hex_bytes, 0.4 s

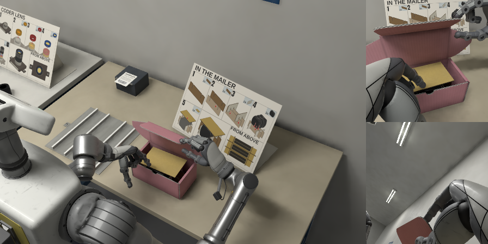R -9 1034 979, -82 16 54, -13 -99 10, 16, tips 15 29 134, 16 73 135, 7 48 77, -11 43 71. L -167 1125 938, 44 86 -26, -49 -1 -87, 64, tips 10 5 134, 16 -105 136, 7 -47 80, -11 -43 71. Base. Camera 1257, -1 68 73, 100 1 0

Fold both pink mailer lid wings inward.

7FE8234B1A446C5AF1D9A8008008008008008007F47FD80D80080080055C66053B80A9EA80A9AB82174D8048018B27FD800800800800800800800800800
